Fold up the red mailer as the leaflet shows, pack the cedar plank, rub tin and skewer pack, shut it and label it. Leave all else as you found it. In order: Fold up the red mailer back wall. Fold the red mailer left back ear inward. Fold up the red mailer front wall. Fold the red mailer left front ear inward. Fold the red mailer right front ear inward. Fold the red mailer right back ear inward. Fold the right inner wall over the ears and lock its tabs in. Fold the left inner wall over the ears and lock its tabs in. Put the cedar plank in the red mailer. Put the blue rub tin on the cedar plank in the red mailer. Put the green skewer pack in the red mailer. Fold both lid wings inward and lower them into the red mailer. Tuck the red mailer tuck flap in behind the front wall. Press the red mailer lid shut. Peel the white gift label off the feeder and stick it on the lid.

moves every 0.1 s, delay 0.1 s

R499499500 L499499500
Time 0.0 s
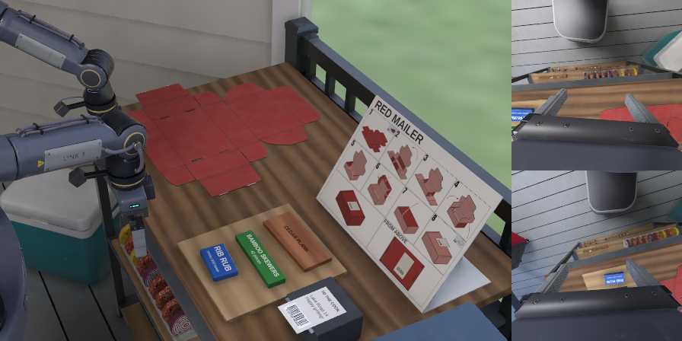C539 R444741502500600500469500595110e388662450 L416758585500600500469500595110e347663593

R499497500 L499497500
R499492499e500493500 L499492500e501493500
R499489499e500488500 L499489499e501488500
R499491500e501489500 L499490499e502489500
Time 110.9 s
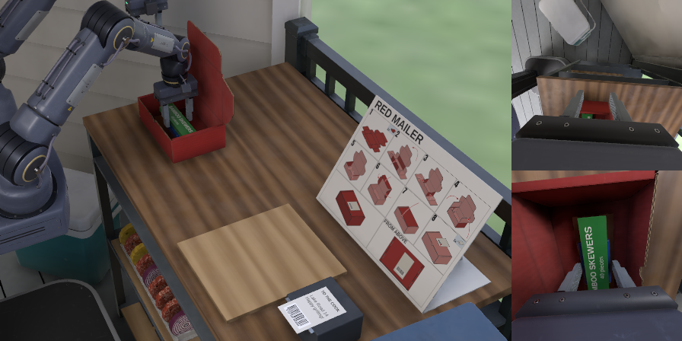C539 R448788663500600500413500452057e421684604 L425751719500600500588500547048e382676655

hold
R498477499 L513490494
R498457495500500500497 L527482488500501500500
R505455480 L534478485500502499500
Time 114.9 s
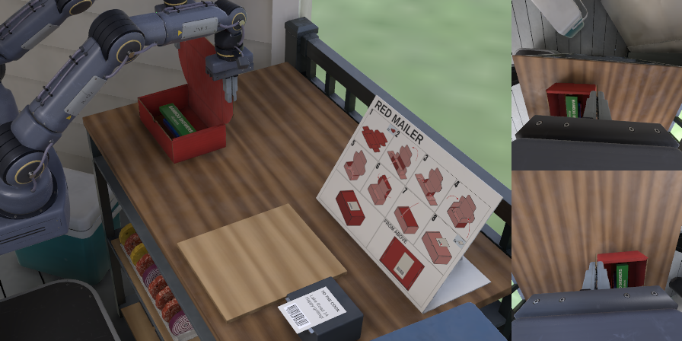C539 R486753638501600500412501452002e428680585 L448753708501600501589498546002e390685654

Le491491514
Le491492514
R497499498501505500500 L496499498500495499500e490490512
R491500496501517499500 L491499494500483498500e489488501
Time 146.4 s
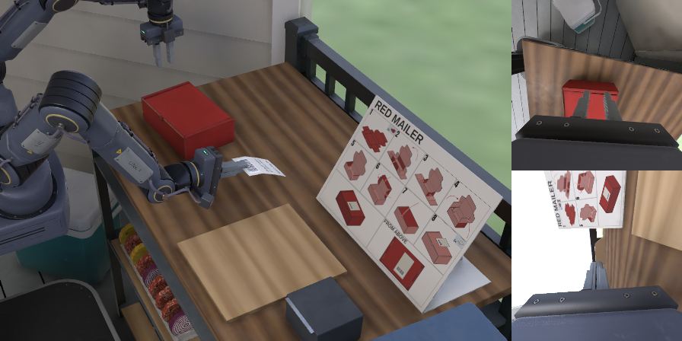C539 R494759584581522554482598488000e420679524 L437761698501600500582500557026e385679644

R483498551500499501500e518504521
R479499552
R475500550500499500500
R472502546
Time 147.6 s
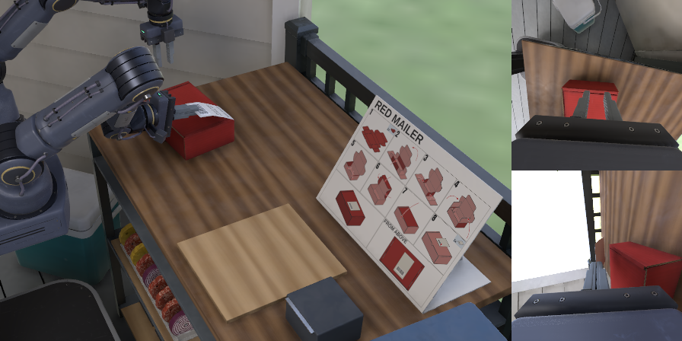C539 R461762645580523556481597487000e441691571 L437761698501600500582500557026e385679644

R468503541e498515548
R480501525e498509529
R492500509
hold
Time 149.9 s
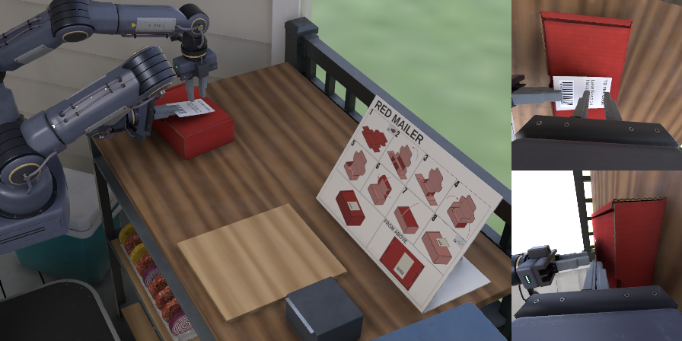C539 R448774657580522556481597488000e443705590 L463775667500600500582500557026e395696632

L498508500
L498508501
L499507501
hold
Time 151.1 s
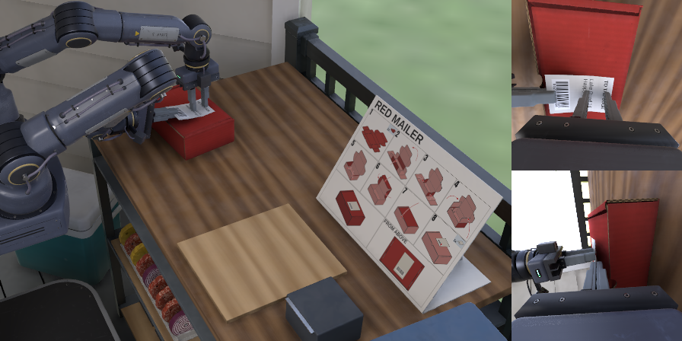C539 R448775657580523556481597487004e444705590 L463778667500600499582500557026e396697632

R499499500
hold
R494498496
R487496491
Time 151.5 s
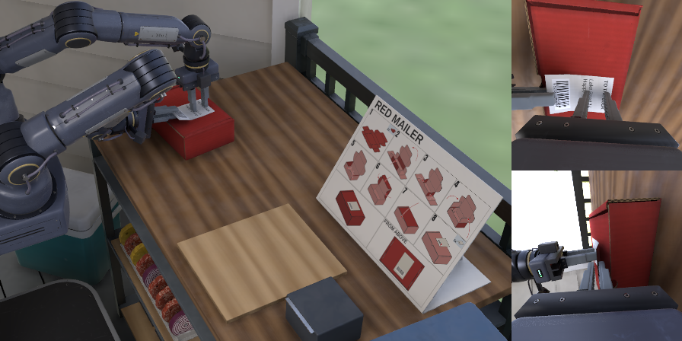C539 R448774656580523556481597487008e443705590 L463778667501600500582499557026e396697632

R482495488
R483495488500500499516
R495493478499500500500e503493486 L495498498
R511490463498500502531e506481460 L490490494
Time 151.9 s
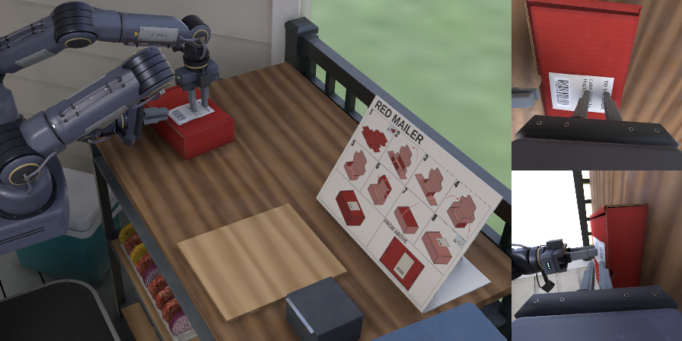C539 R442772650580523556481597487009e443704589 L463778667501600500582499557026e396697631

R521486454498500503500e502470442 L483487488
R523485453499500503530e494465437 L477491484
R527484455498500502500e485462434 L475500484
R532483459498500502514e474461434 L477506485
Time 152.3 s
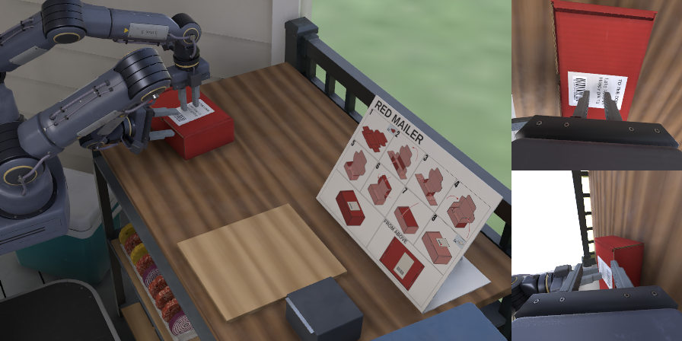C539 R453766630579528555477596484054e441689563 L454775661501600500582499557026e389690625

R534483463498500503500e465463440 L485508491
R536483464498500503514e459465447 L493507497
R535482466498500502500e457471458 L498506500
R536482466498500502500e458476466 L499505501500500500503
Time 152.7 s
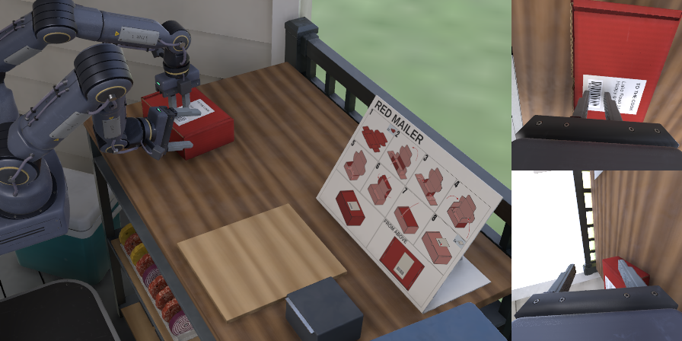C539 R468759615578532554474595482081e424674541 L451778658501600500582500557026e388689622

R525487475498500502500 L498488503
R510494489 L495466506500499500515
L488459519500496500500
L478467533499492500528
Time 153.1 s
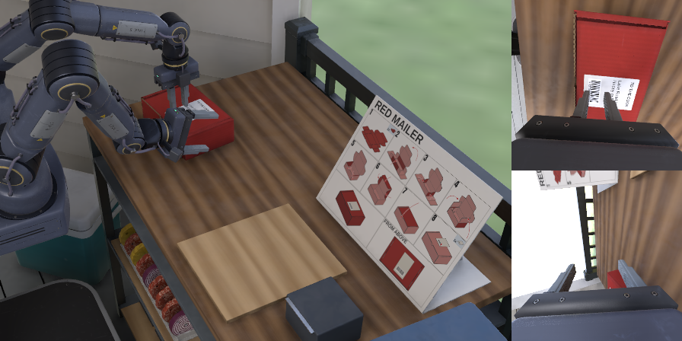C539 R475756608577534554472594480081e416670535 L449768662501600500581499559039e384684624

L472479543499489500500
L471483546500488500514
L471484546500489500500
L470484547500489500513
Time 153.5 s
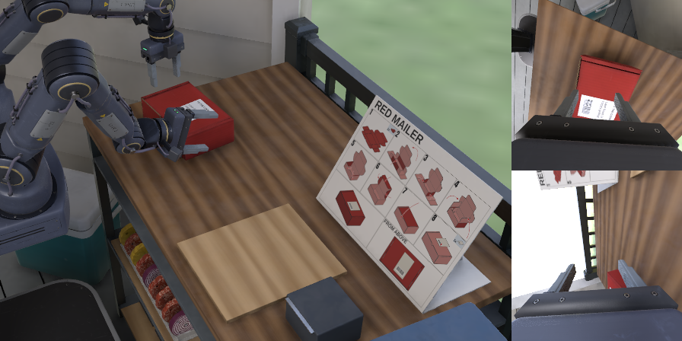C539 R475756608577534554472594480081e416670535 L437760681501600499570500571067e381678631

L470484546500488501500
L470484545500488501500
L479489532501492500500
L490495514
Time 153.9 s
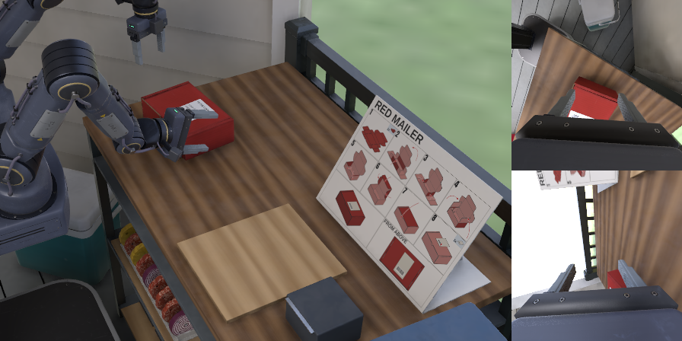C539 R475756608577534554472594480081e416670535 L426754699501600500558500582080e379674639

hold
hold
hold
hold
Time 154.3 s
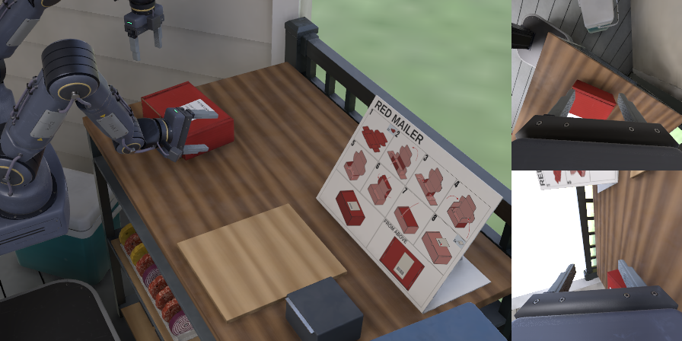C539 R475756608577534554472594480081e416670535 L426753699500600500558500582080e379674639

hold
R498499501
hold
hold
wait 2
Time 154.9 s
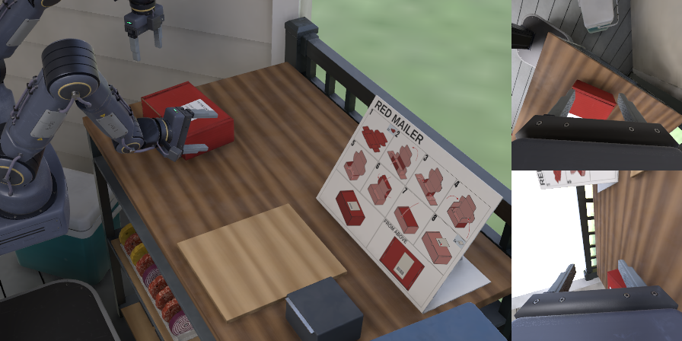C539 R474756608577534554472594480081e416670536 L426753699500600500558500582080e379674639

hold
hold
hold
hold
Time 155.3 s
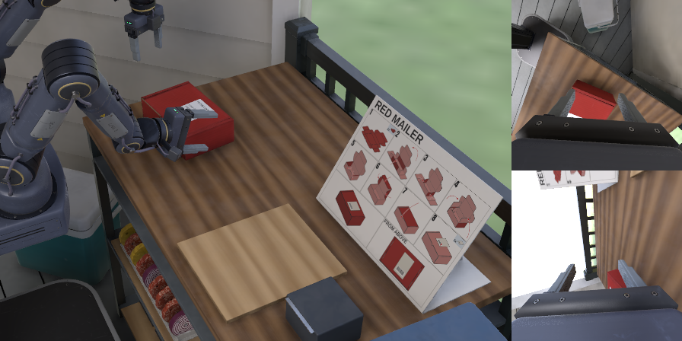C539 R474756608577534554472594480081e416670536 L426753699500600500558500582080e379674639

hold
hold
hold
hold
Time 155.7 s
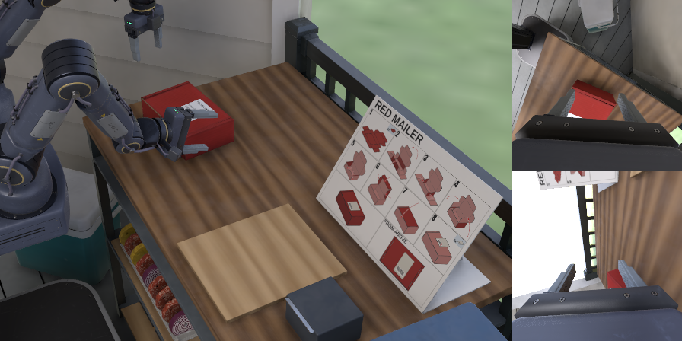C539 R474756608577534554472594480081e416670536 L426753699500600500558500582080e379674639

done
